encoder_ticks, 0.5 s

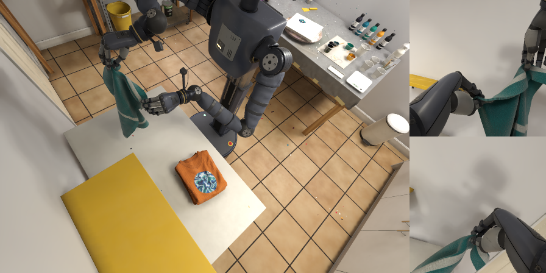R joints 116 30 -102 110 45 -87 96, 611 -101 523, 47 -10 -87, 85 -20 49, 0, tips 15 38 125, 22 53 127, 5 51 127, -13 47 122, -28 49 110. L joints 22 18 -49 119 -50 -54 110, 563 17 403, 81 -52 -28, -56 -52 -64, 0, tips 13 -41 124, 22 -52 126, 6 -53 126, -13 -47 122, -28 -49 110. Torso joints 826. Base. Camera 731 473 1040, -37 -27 -89, -77 62 13
3366,2386,882,3304,2561,1058,3146,0,15,38,125,22,53,127,5,51,127,-13,47,122,-28,49,110,2295,2258,1494,3402,1474,1431,3301,0,13,-41,124,22,-52,126,6,-53,126,-13,-47,122,-28,-49,110,826,0,0,2048

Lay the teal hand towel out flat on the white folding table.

3356,2516,873,3392,2478,1215,3077,0,20,79,103,18,27,113,5,37,119,-13,47,122,-28,49,110,2441,2366,1465,3471,1753,1405,3086,0,21,-79,102,18,-28,114,5,-40,119,-13,-47,122,-28,-49,110,826,0,0,2048
